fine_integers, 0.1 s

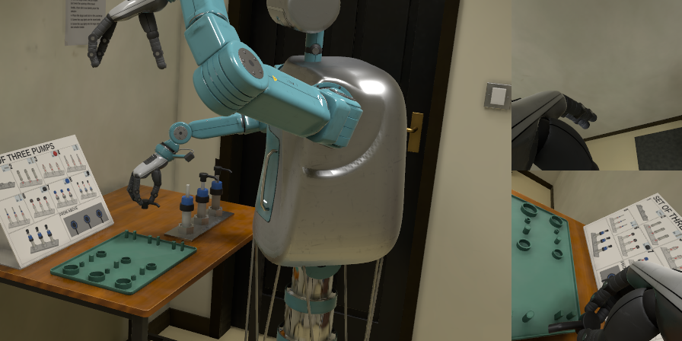R 417 -463 119, 1 -1 -100, 94 34 1, 19, tips 15 29 124, 22 62 126, 4 63 125. L 433 224 605, 0 0 -100, -100 0 0, 96, tips 15 12 123, 21 -106 124, 4 -106 125. Base. Camera 357 1535 761, -13 -96 -26, -99 11 7
41687,-46284,11922,17955,25668,-4,1860,1472,2879,12397,2229,6227,12567,413,6252,12492,43324,22390,60477,22191,-22193,-17,9600,1518,1202,12309,2118,-10568,12423,411,-10622,12529,0,0,0

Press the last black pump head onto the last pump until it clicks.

37546,-47220,15122,17982,25725,58,385,1876,5962,11113,1950,4034,11679,444,5268,12102,43329,22374,60502,22199,-22197,-21,9600,1518,1202,12309,2118,-10568,12423,411,-10622,12529,-5,-2,2
